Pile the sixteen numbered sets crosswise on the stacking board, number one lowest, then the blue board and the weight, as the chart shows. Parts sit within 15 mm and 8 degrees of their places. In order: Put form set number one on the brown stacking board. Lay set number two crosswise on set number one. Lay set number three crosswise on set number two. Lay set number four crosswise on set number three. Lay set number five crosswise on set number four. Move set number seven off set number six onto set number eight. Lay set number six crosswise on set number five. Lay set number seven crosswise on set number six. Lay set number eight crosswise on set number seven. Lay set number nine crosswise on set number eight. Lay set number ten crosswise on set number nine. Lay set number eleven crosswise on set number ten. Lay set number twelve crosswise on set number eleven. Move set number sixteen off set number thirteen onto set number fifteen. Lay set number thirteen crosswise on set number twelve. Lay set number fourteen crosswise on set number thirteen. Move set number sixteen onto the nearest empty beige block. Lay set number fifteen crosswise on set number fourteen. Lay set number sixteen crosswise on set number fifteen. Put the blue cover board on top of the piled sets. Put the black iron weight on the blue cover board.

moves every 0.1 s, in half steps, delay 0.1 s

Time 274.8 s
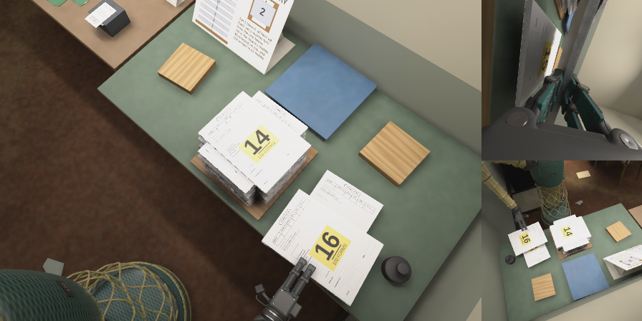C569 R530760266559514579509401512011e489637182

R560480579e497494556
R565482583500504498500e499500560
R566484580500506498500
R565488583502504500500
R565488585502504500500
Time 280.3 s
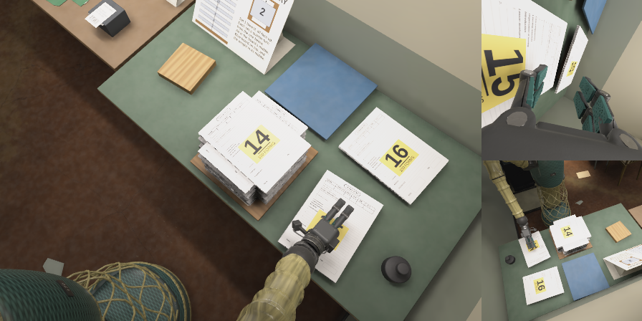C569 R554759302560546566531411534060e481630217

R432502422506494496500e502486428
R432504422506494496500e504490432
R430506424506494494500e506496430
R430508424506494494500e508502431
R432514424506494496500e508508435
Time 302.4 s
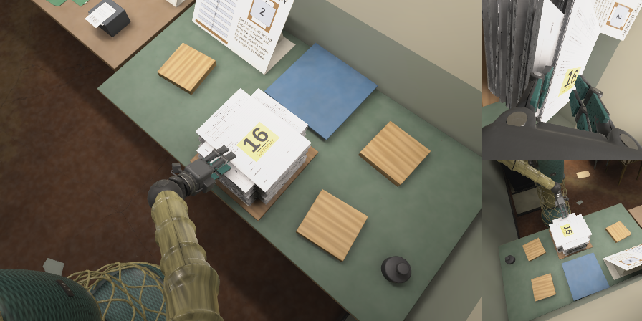C569 R470736339556554562536416540043e478628220

R475462475
R487480489
hold
hold
hold
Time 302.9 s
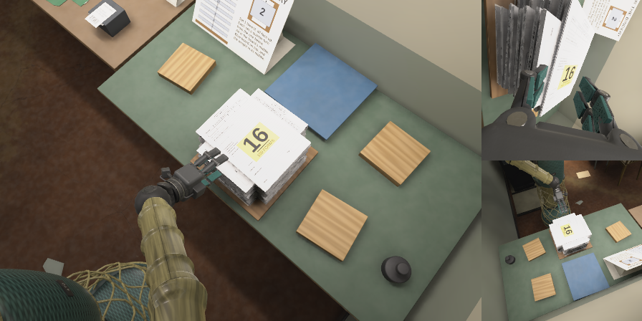C569 R466730335556554562537416540060e475623214

hold
hold
hold
hold
hold
R496480496
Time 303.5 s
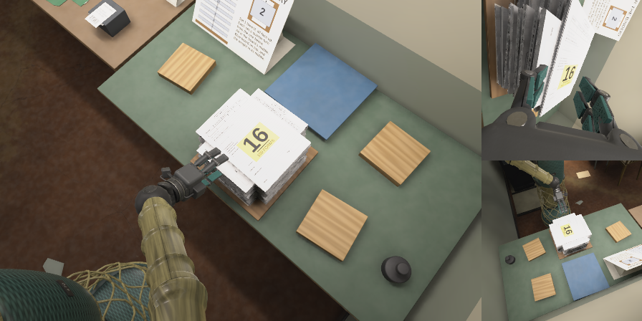C569 R466730335556554562537416540060e475623215

R494460494
R498450498
R502456504
R504476506
hold
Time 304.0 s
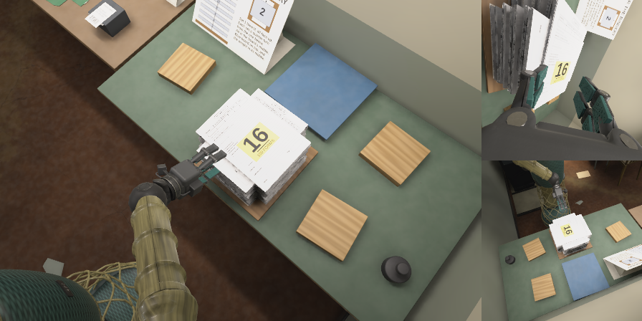C569 R466721334556554562536416540060e471618209

hold
R498498500
B501500500
B506500502
B516500505
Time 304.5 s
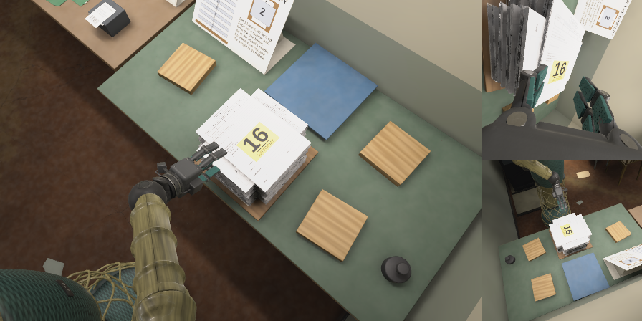C569 R466719335556554562536416540060e471617209

B528500509
B539500513
B548501516
B554501519
B560501519
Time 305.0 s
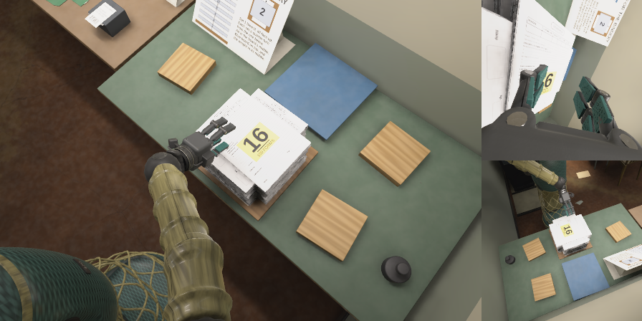C569 R473720357553554565534416542060e482617228

B563501521
R500502504 B564501522
B562501522
B558501521
B551501518
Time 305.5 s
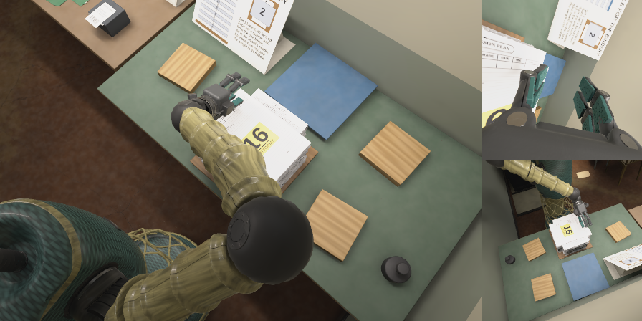C569 R483720394548554569531416545060e502617266

R500498496 B542501515
B533501511
B522500507
hold
hold
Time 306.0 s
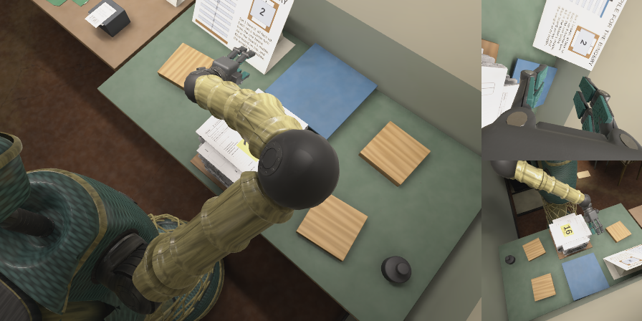C569 R487720414545555571529416546060e513617290

hold
hold
hold
hold
hold
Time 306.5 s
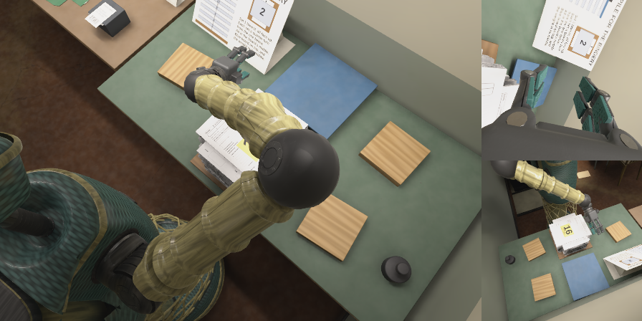C569 R487720414545554571529416546060e513617291

R498498500
hold
hold
hold
Re474478503
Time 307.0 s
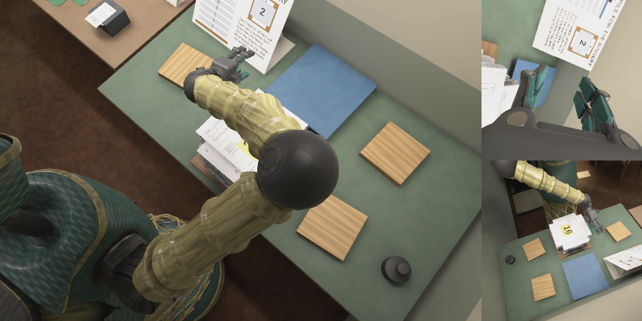C569 R487720414545554571529416546060e513617291

Re444456507
Re430450508
Re424450508
Re422452510
Re423456512
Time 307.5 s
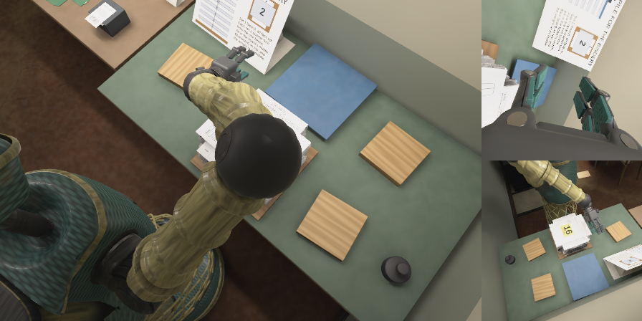C569 R487720414545554571529416546060e499607293

Re421462512
R498498500e421464512
R498498500e421468514
Re421472514
Re421476514
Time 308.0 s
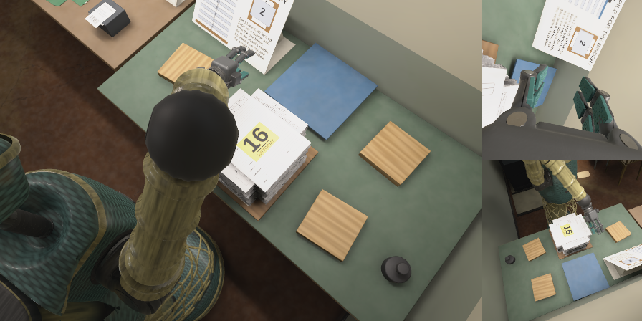C569 R487720414545554571529416546060e479597296

Re423480516
Re427482516
Re453490511
hold
hold
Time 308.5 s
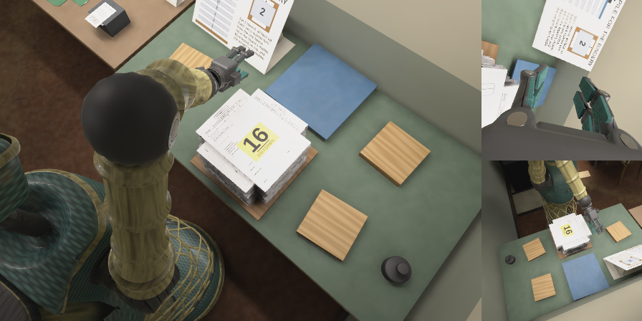C569 R486720414545554571529416546060e461592300

hold
hold
R504496498502500498500
R533488488510500493500
R565482478519498489500e584514467
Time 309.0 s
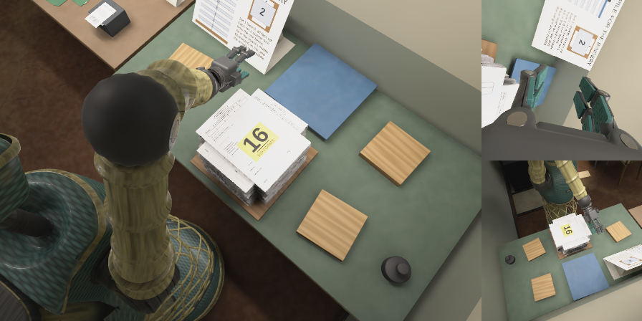C569 R487719414545554571528416546060e461592300

R581486478523492487500e612526460
R581494480525484487500e640544454
R579504484525478487500e638552454
R579510486525476489500e616554462
R577514486524474491500e604556464
